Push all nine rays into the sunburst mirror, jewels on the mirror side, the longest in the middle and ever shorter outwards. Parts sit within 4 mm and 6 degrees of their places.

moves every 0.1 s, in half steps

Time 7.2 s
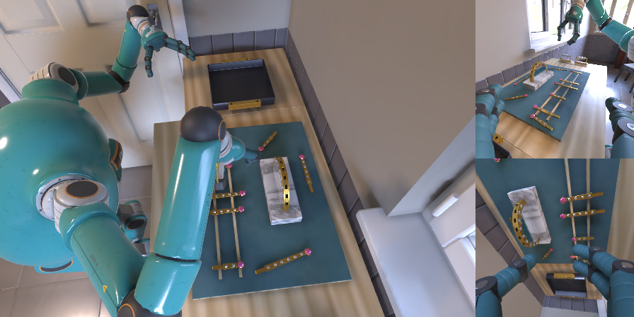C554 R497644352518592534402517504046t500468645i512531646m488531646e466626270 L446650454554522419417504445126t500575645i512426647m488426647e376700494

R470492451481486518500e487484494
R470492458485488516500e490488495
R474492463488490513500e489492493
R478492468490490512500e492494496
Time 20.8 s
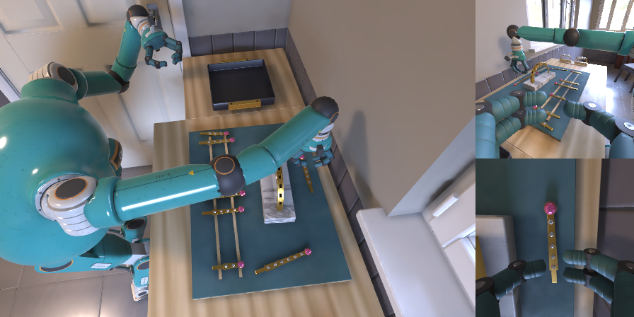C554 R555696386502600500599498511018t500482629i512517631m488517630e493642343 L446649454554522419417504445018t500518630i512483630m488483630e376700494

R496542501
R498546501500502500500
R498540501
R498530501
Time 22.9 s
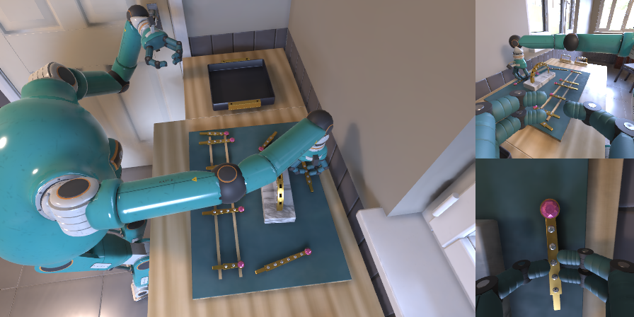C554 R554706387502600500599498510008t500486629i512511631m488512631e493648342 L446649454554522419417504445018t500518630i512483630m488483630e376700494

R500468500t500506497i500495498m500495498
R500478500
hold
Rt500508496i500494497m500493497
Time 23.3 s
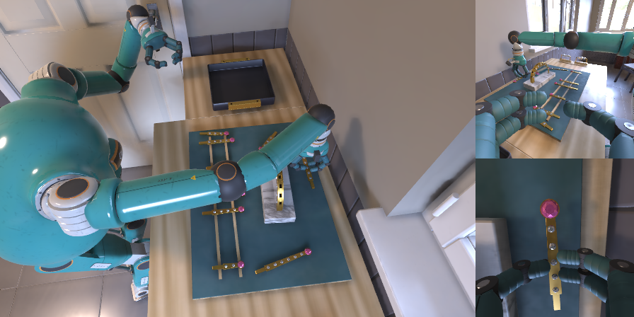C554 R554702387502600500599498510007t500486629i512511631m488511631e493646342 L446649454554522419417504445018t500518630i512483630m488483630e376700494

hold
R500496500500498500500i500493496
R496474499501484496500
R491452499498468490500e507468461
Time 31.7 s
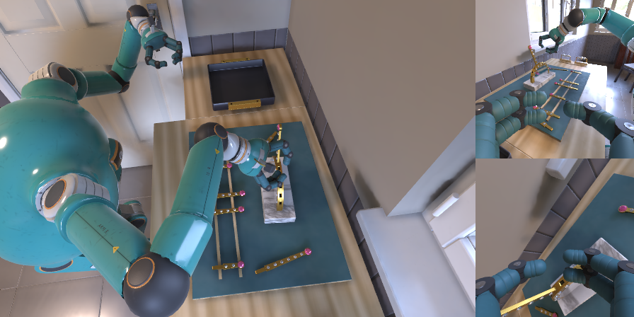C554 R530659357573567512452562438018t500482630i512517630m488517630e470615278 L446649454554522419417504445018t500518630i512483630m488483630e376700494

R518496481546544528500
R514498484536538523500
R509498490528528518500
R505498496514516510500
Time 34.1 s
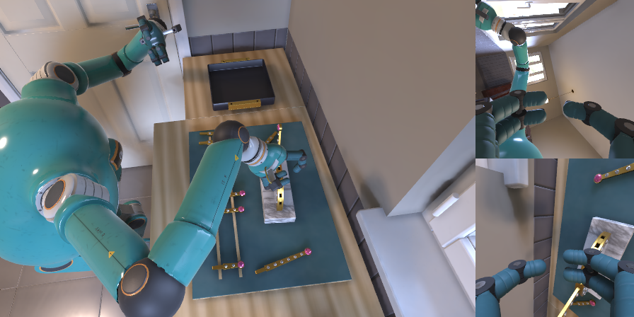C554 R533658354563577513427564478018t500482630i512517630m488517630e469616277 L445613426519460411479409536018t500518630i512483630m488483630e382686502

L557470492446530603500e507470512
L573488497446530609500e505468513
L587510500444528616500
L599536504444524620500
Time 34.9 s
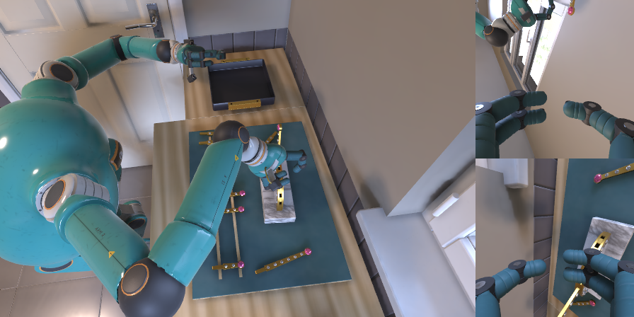C554 R533658354563577513427564478018t500482630i512517630m488517630e469616277 L488630431577472442564540565018t500518630i512483630m488483630e385670507

L585572540459478587500e524464502
L569564539468474577500e531464497
L553562534475472573500e534462494
L536560529478472570500e535460491
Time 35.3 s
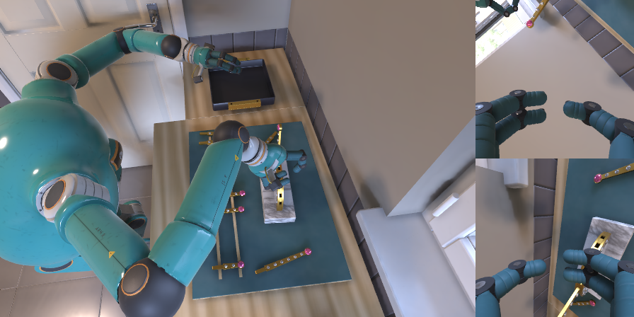C554 R533658354563577513427564478018t500482630i512517630m488517630e469616277 L502646440592511461515580558018t500518630i512483630m488483630e392663507

L520562525480474569500e533460492
L503562520484476567500
L487558517490476565500
L471550515493478562500
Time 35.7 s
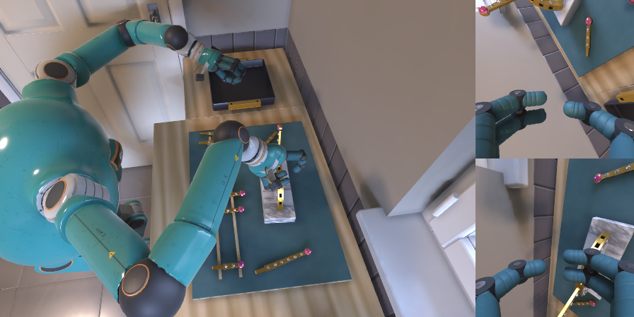C554 R533658354563577513427564478018t500482630i512517630m488517630e469616277 L501660444582552474463581546018t500518630i512483630m488483630e398654505

L459546511495478562500
L452538509498480558500
L445528507501484555500
L440520509504484552500e519458487
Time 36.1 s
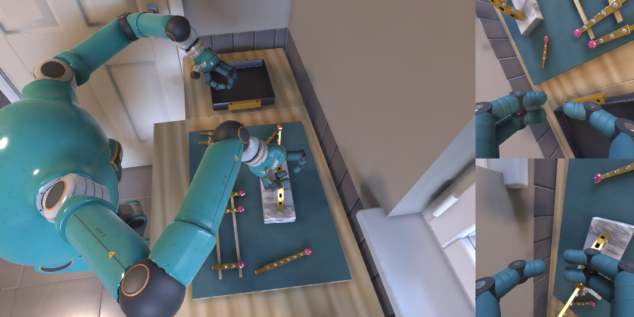C554 R533658354563577513427564478018t500482630i512517630m488517630e469616277 L489668446555581483427557537018t500518630i512483630m488483630e403647502

L439510507504486547500e515460488
L439504507505488543500e513466489
L441500508508490540500
L444494510509492535500
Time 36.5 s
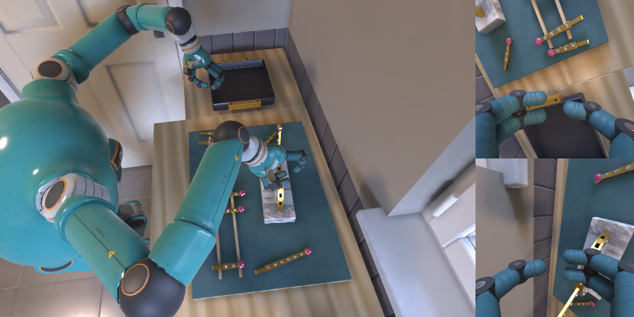C554 R533659354563577513427564478018t500482630i512517630m488517630e469616277 L475669448528595491410530532018t500518630i512483630m488483630e406639500

L450490508507494531500
L455488506508494527500
L462488505506494523500
L468488505505496519500
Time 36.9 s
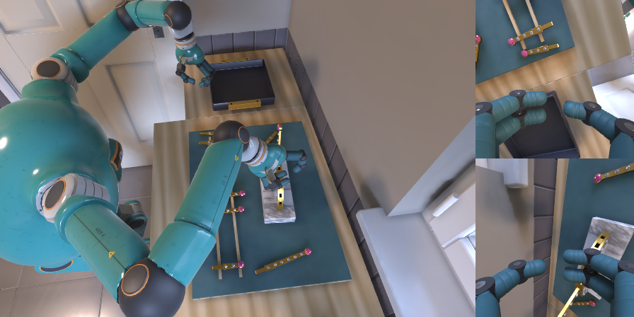C554 R533658354563577513427564478018t500482630i512517630m488517630e469616277 L466667449511599496405512529018t500518630i512483630m488483630e407635498

L474490505505498515500
L482492504504498511500
L490496502
L496498501501500502500
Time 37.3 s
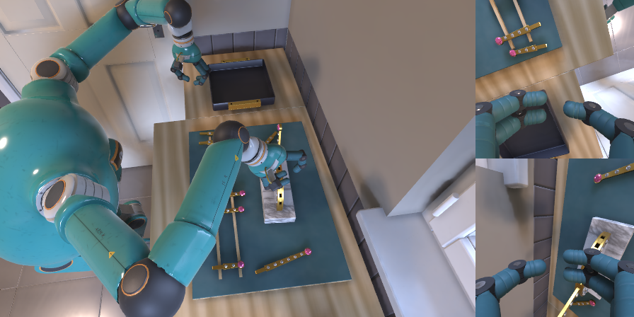C554 R533658354563577513427564478018t500482630i512517630m488517630e469616277 L461665450503600499404503528018t500518630i512483630m488483630e408633498

hold
hold
hold
B498501494
B494501480
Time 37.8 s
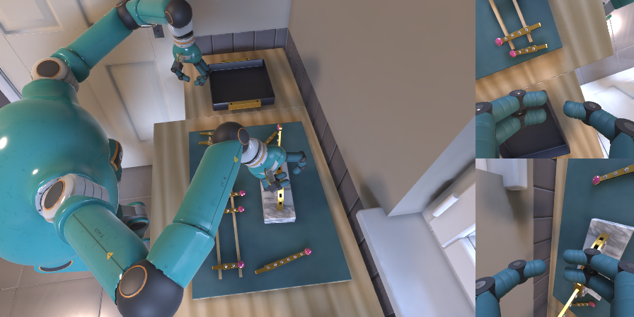C554 R533659351563577512426564479018t500482630i512517630m488517630e468616276 L462665449502600499404503529018t500518630i512483630m488483630e408633497

B490502464
B486503450
B484504440
B483504434
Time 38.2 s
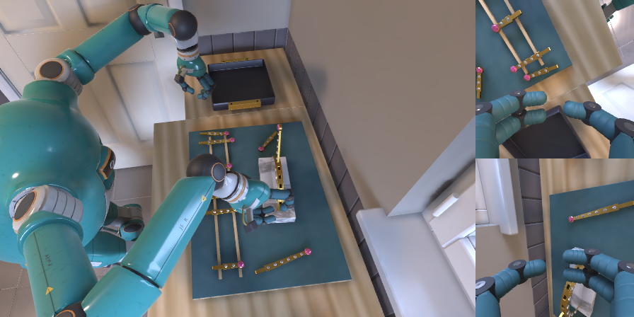C554 R521658324564577502424564491018t500482630i512517630m488517630e448616262 L467665432502600499410503544018t500518630i512483630m488483630e421633489

B483504435
B484503442
B487503453
B491502467
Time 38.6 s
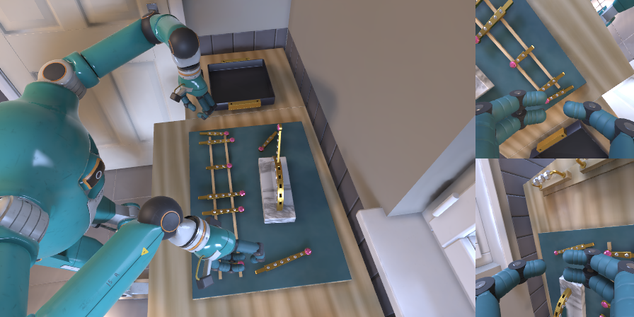C554 R504658298564576492424564504018t500482630i512517630m488517630e420616248 L469665413502600499419503559018t500518630i512483630m488483630e434633477

R503502501500500500500 B496501484
R503502501
hold
hold
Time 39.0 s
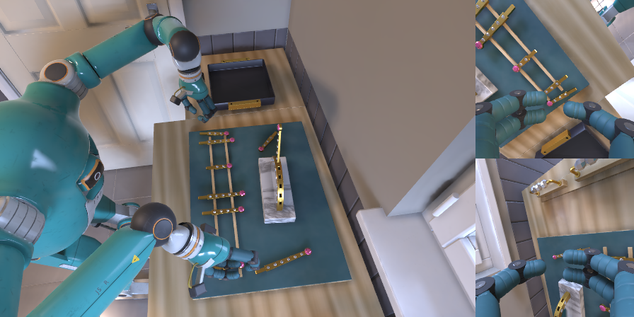C554 R503659296564577491424564505018t500482630i512517630m488517630e415616246 L470665411502600498420503560018t500518630i512483630m488483630e436633475

hold
hold
hold
L522508503e501496497
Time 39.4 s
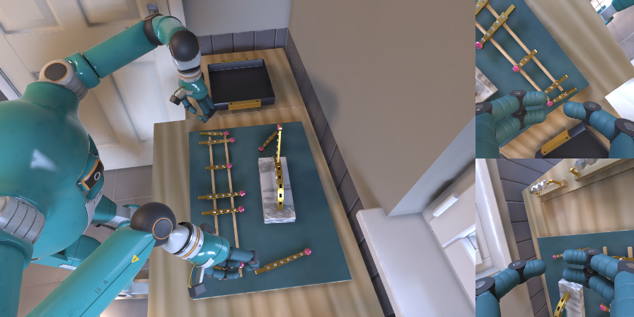C554 R503658296564576491424564505018t500482630i512517630m488517630e415616246 L470665411502600498420503560018t500518630i512483630m488483630e436633475

L546516504e502486493
L566522506e507478483
L579524507e513490476
L586530509e521510469
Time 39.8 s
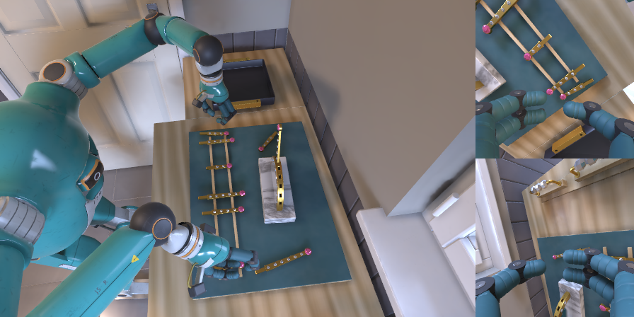C554 R503659296564577491424564505018t500482630i512517630m488517630e415616246 L485671413502600498420502560018t500518630i512483630m488483630e438630471

L591532510e524514461
L591536510
L591538510
L588544508
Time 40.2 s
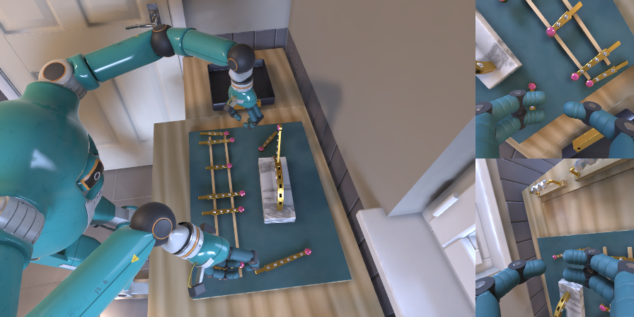C554 R503659296564576491424564505018t500482630i512517630m488517630e415616246 L505679415501600498420502560018t500518630i512483630m488483630e444634461

L586544507
L577548506
L562550505
L539546503
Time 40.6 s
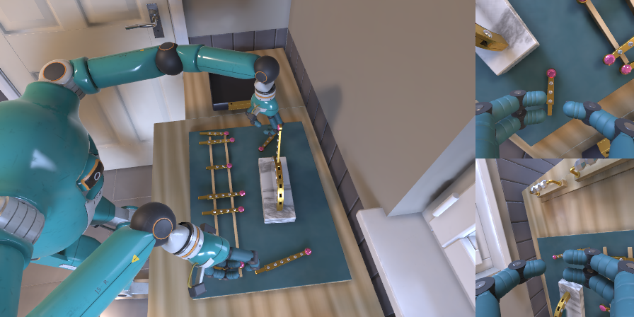C554 R503659296564577491424564505018t500482630i512517630m488517630e415616246 L520689417501600498420502560018t500518630i512483630m488483630e449639445

L522540501
L511524500
hold
hold
hold
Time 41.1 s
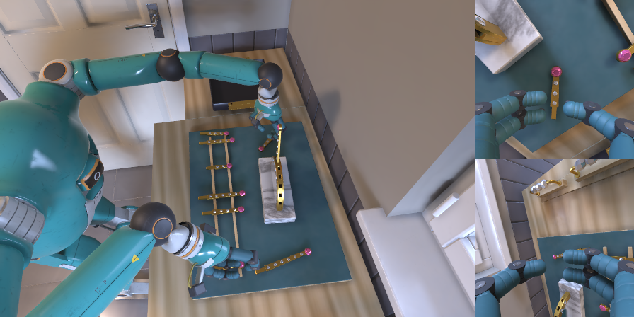C554 R503658296564576491424564505018t500482630i512517630m488517630e415616246 L522694417502600498420502560018t500518630i512483630m488483630e450641440

L500518500
L501536502
L503548501
L503550501
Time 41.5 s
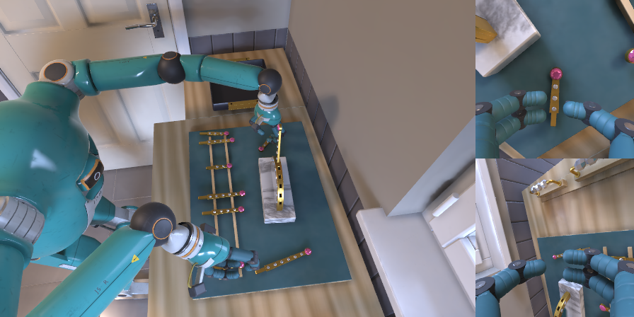C554 R503658296564576491424564505018t500482630i512517630m488517630e415616246 L522700417502600498420502560018t500518630i512483630m488483630e450645441

L501542502
L500532500
L502522499
L500516500
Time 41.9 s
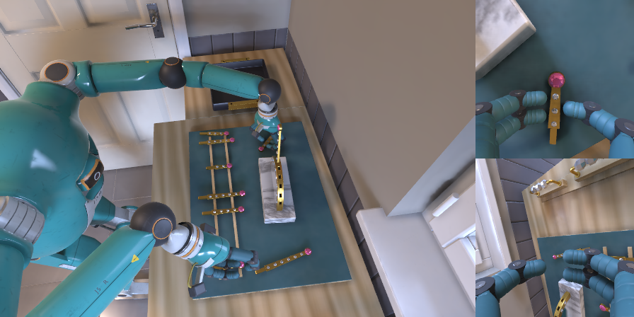C554 R503658296564576491424564505018t500482630i512517630m488517630e415616246 L523708417502600498420503560018t500518630i512483630m488483630e450649441

hold
hold
hold
L500500500t500495500i500505500m500505500
hold
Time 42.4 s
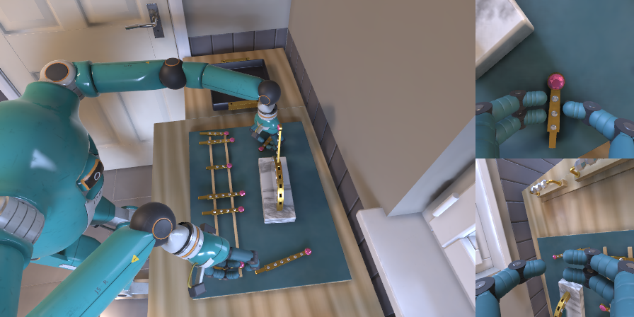C554 R503658296564576491424564505018t500482630i512517630m488517630e415616246 L523709417502600498420503560016t500517630i512484630m488484630e450650441

Lt500495500i500505500m500505500
Lt500496500i500505500m500505500
Lt500499500i500505500m500502500
Lt500500499i500501499m500501499
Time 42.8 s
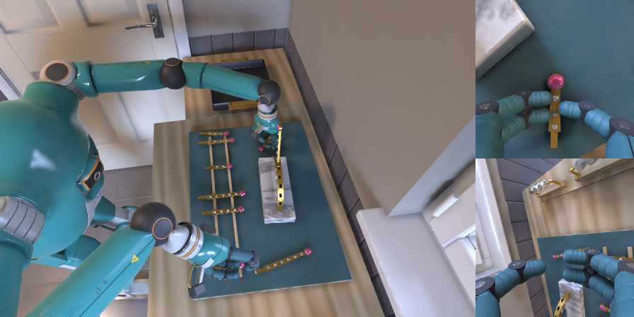C554 R503658296564576491424564505018t500482630i512517630m488517630e415616246 L523709417502600498420503560007t500513630i512489631m488488631e450650441

Lt500498497i500501498m500502498
hold
L500498500t500496498i500502499m500503499
L500490500
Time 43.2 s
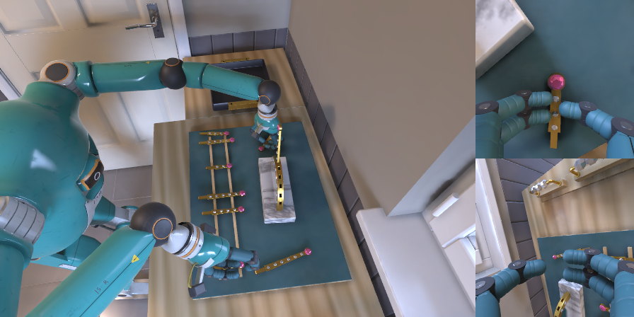C554 R503659296564577491424564505018t500482630i512517630m488517630e415616246 L523709418502600498420502560007t500513629i512489630m488489630e450650441

L500478500i500503499m500504499
L500468500t500495498i500504499m500505498
L500472500t500495497e500478500
hold
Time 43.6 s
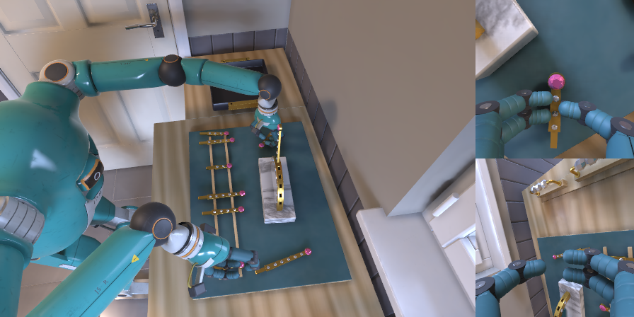C554 R503658296564576491424564505018t500482630i512517630m488517630e415616246 L523703417502600498420503560007t500513630i512490631m488489631e450646441

Lt500493496i500505497m500506497
hold
L500500500
L500488500501506496500t500492495i500506497m500507497
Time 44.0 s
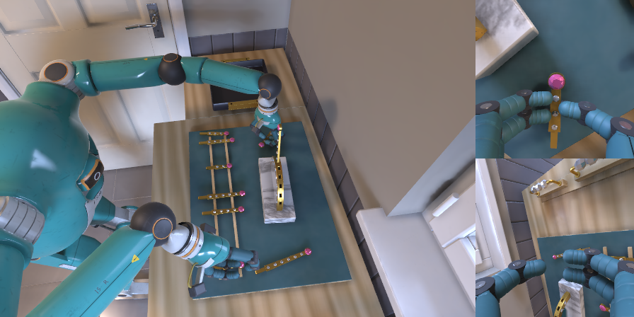C554 R503658296564576491424564505018t500482630i512517630m488517630e415616246 L523703418502600498420503560007t500513630i512490631m488489631e450646441

L497466499500520489500
L493454498504538482500
L489452498509556473500
L488458496514564467500
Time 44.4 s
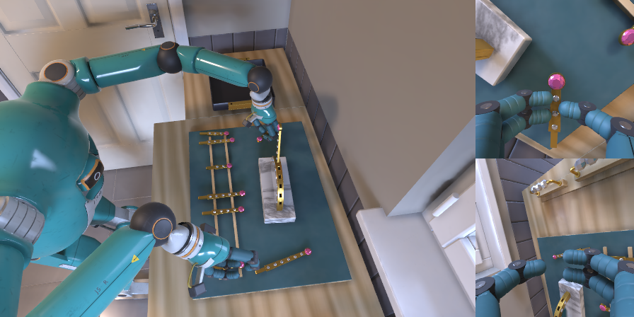C554 R503658296564576491424564505018t500482630i512517630m488517630e415616246 L522694417516599500440510580007t500513630i512490631m488489631e447642454

L486464497517566466500
L485470495523566468500e474478556
L487472494527566469500
L487474494531564468500
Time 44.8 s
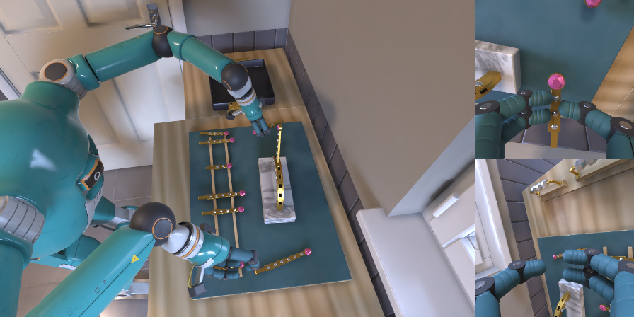C554 R503658296564576491424564505018t500482630i512517630m488517630e415616246 L520686416541591501489503599007t500513630i512490631m488489631e441638467

L487478494535562468500
L489478493540558469500
L490480495542554468500
L490482495546552468500
